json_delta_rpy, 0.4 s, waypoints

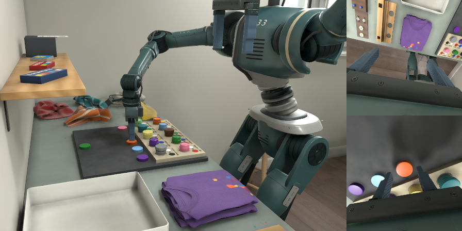R 463 -226 774, 0 0 -100, -20 -98 0, 55. L 367 303 1161, 0 0 -100, 0 -100 0, 110. Base. Camera 739 903 1213, -35 -89 -30, -93 36 2

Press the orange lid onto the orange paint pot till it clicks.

{"right": {"position": {"x": -1.0, "y": -0.6, "z": -24.9}, "rotation": {"roll": 0.0, "pitch": 0.1, "yaw": 0.0}, "grip": 0.26}, "left": {"position": {"x": 0.2, "y": -0.1, "z": -0.2}}, "base": {"forward": 0.1, "left": 0.1, "turn_left": 0.0}}
